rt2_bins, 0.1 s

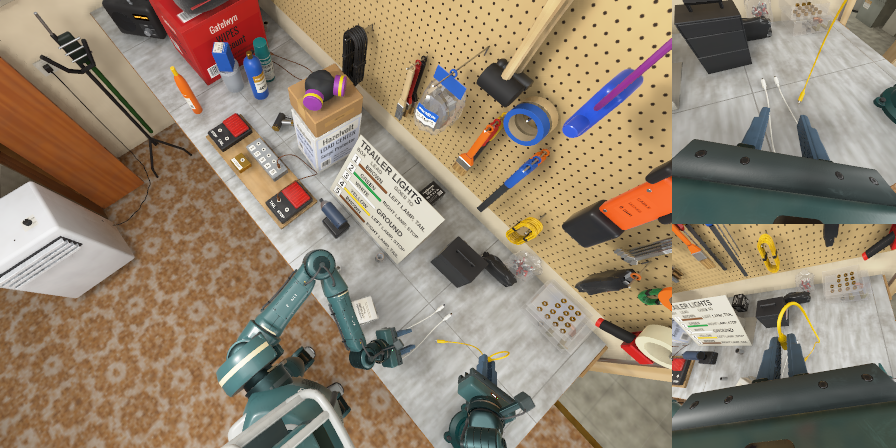R 495 -164 432, 72 23 -66, 21 -97 -11, 10. L 440 -50 128, 76 -34 -56, -49 -86 -14, 40. Base. Camera 263 119 1274, 21 24 -95, 76 -65 0

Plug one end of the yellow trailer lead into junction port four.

0 127 129 136 126 120 132 255 130 121 120 123 130 118 163 128 128 128
